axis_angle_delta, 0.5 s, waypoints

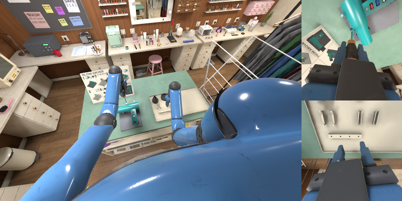R 440 -370 122, 0 0 -100, 0 -100 0, 42. L 634 -39 220, 0 0 -100, -65 76 0, 30. Base. Camera 94 -30 860, 50 -23 -83, -42 -91 0

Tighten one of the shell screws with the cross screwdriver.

right position: 0.0 0.0 0.0; rotation: 0.93 -0.12 0.34 0.3
left position: -0.2 0.2 -0.1; rotation: 0.00 0.00 -1.00 44.7; gripper: 0.0
base: 0.0 0.0 0.0
